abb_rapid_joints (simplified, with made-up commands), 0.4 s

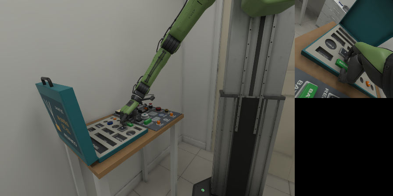R joints -29 42 47 16 47, 167 -587 821, 4 -15 -99, 95 -30 9, 16, tips 17 25 107, 18 68 108, 7 43 74, -10 40 66. Torso joints 931. Base. Camera 729 -203 1159, -87 -40 -27, -40 91 -6
MoveAbsJ [-29.4,41.7,46.7,16.0,47.3], v10, fine, tool0;
g_MoveTo 15.7;
Set_thumb [17.2,25.2,106.6];
Set_index [17.7,68.3,108.3];
Set_middle [6.5,43.5,74.3];
Set_ring [-10.1,40.4,65.8];
Set_torso [930.8];
Set_base [0.0,0.0,0.0];

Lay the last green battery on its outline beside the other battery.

MoveAbsJ [-27.8,40.9,44.2,17.3,46.0], v30, fine, tool0;
Set_index [16.7,68.3,107.3];
Set_middle [6.5,43.3,73.9];
Set_ring [-10.1,40.3,65.2];
